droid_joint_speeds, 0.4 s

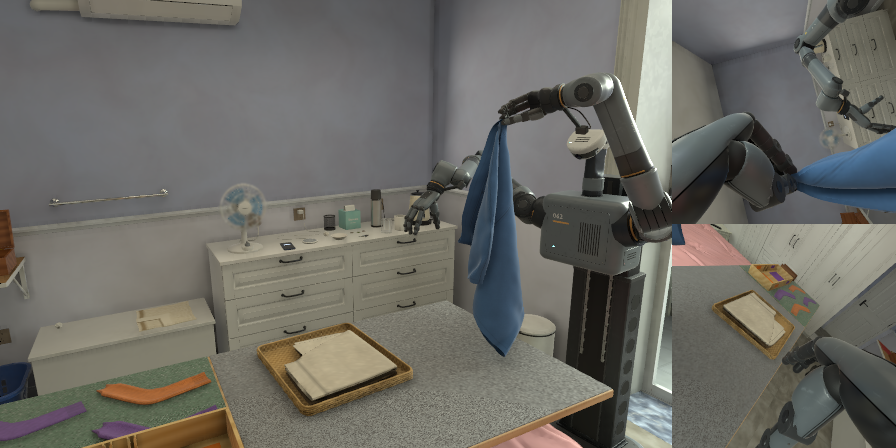R joints 31 124 -17 129 102 -53 41, 505 -337 1152, 0 0 -100, 100 0 0, 96, tips 17 -13 122, 29 106 124, 6 107 125, -18 107 121. L joints 95 43 -11 77 116 -79 -77, 536 10 1526, 59 -71 -37, 70 68 -20, 0, tips 16 -33 122, 23 -47 124, 6 -45 124, -13 -48 121. Torso joints 639. Base. Camera 1615 845 1541, -51 -83 -22, -85 53 -3

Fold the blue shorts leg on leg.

[0.00, 0.00, 0.00, 0.00, 0.00, 0.00, 0.00, 0.00, 0.000, 0.000, 0.000, 0.000, 0.000, 0.000, 0.000, 0.000, 0.000, 0.000, 0.000, 0.000, 0.20, -0.21, 0.12, -0.53, 0.20, -0.48, -0.58, 1.00, 0.000, 0.000, 0.000, 0.000, 0.000, 0.000, 0.000, 0.000, 0.000, 0.000, 0.000, 0.000, 0.000, 0.000, 0.000, 0.000]
